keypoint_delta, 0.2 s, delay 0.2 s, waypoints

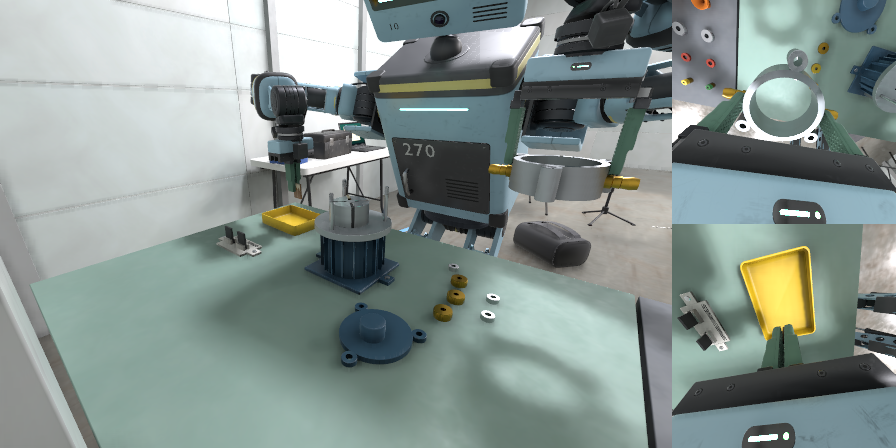R -112 198 787, 1 100 1, 67 -1 74, 4. L 292 68 405, -1 100 0, -76 0 65, 104. Base. Camera 311, 0 36 93, 100 1 0

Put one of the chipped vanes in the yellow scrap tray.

R499518502504500503497500497 L500499500511499491489499508 B500501500
